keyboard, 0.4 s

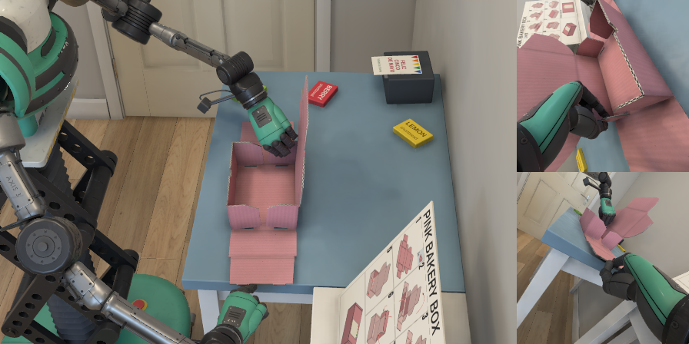R -86 1255 967, 17 86 48, 29 -51 81, 0, tips 31 82 88, 15 106 124, 5 40 63, -10 37 59, -21 38 55. L 2 1186 1357, 46 87 17, -23 -7 97, 0, tips 6 -33 124, 18 -42 122, 6 -45 62, -10 -43 56, -22 -41 51. Base. Camera 2080, -3 67 74, 100 5 0

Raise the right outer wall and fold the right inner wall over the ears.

R> d6 r39 w21 i1 q2
